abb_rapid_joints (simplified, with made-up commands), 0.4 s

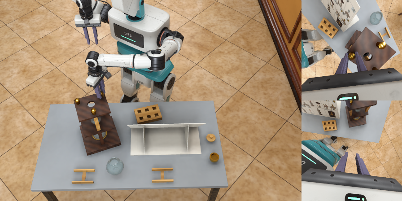R joints 145 39 -99 113 -41 98 40, 291 -140 505, 0 0 -100, 56 -83 0, 32. L joints 114 15 -102 83 -67 88 162, 475 39 356, 0 0 -100, 99 12 0, 27. Torso joints 397. Base. Camera 1207 873 1655, -51 -35 -79, -55 84 -2
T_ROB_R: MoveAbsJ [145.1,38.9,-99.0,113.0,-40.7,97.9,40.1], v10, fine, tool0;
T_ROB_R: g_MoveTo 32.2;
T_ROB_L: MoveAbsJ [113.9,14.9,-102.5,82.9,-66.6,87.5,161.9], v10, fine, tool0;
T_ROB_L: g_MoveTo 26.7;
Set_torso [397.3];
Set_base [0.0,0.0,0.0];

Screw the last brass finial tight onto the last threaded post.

T_ROB_R: MoveAbsJ [145.1,38.9,-99.0,113.0,-40.7,97.9,40.0], v10, fine, tool0;
T_ROB_L: MoveAbsJ [113.7,14.9,-102.8,83.0,-66.7,87.1,163.7], v10, fine, tool0;
T_ROB_L: g_MoveTo 0.0;
Set_base [0.0,-0.1,0.0];
